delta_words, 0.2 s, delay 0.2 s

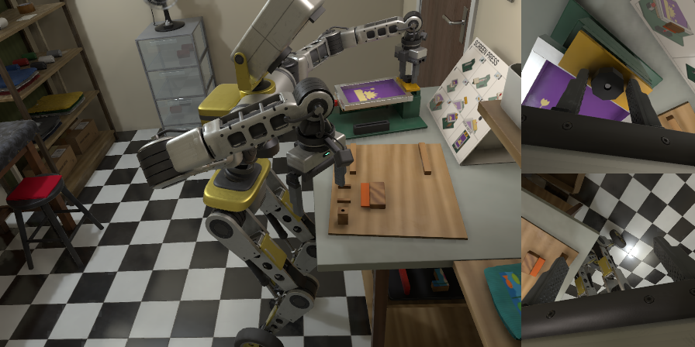R 48 526 647, 0 100 1, -76 1 -65, 110. L 472 687 1486, 0 100 1, 49 1 -87, 49. Base. Camera 836, -8 58 81, 99 13 0

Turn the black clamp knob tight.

R right 0 L left 1 ccw 52 B500500500
